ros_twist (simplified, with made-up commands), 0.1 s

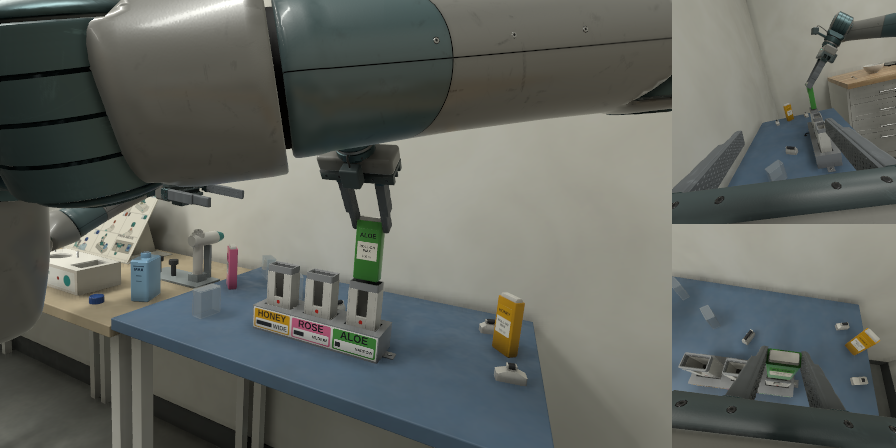R 590 -286 1036, 64 -4 -77, -6 -100 0, 50. L 703 146 1040, 3 -100 -9, -99 -2 -10, 128. Base. Camera -88 -473 1130, 92 35 -14, 37 -93 7

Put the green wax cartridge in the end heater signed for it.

right_twist: {linear: {x: -0.001, y: 0.002, z: -0.084}, angular: {x: 0.00, y: 0.00, z: 0.00}}
right_gripper: {position: 0.041}
left_twist: {linear: {x: 0.000, y: 0.000, z: 0.000}, angular: {x: 0.00, y: 0.00, z: 0.00}}
left_gripper: {position: 0.128}
cmd_vel: {linear: {x: 0.000, y: 0.000}, angular: {z: 0.00}}
